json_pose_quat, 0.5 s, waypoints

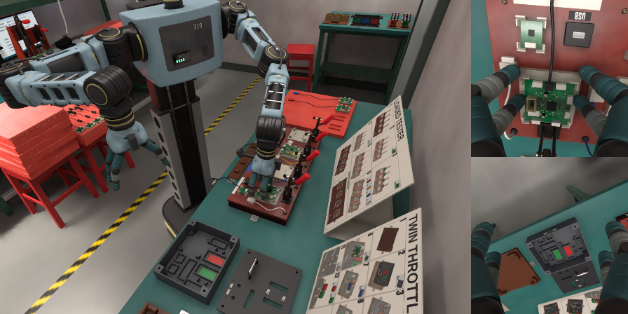R 418 -360 258, 0 0 -100, 0 100 0, 112, tips 19 -66 131, 19 66 131, -19 66 131, -19 -66 131. L 527 -43 62, -3 -9 -100, -48 87 -7, 59, tips 19 38 131, 19 -38 131, -19 -35 131, -19 35 131. Base. Camera 981 -472 707, -62 46 -64, 62 78 -5
{"right": {"position": [0.418, -0.360, 0.258], "rotation": [0.001, 0.000, -1.000, -0.001], "gripper": 0.112, "thumb": [0.019, -0.066, 0.131], "index": [0.019, 0.066, 0.131], "middle": [-0.019, 0.066, 0.131], "ring": [-0.019, -0.066, 0.131]}, "left": {"position": [0.527, -0.043, 0.062], "rotation": [0.026, 0.248, -0.968, 0.040], "gripper": 0.059, "thumb": [0.019, 0.038, 0.131], "index": [0.019, -0.038, 0.131], "middle": [-0.019, -0.035, 0.131], "ring": [-0.019, 0.035, 0.131]}, "base": [0.000, 0.000, 0.000]}

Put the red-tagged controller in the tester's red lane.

{"left": {"position": [0.521, -0.046, 0.090], "rotation": [0.027, 0.248, -0.968, 0.040], "middle": [-0.019, -0.038, 0.132], "ring": [-0.019, 0.038, 0.131]}}
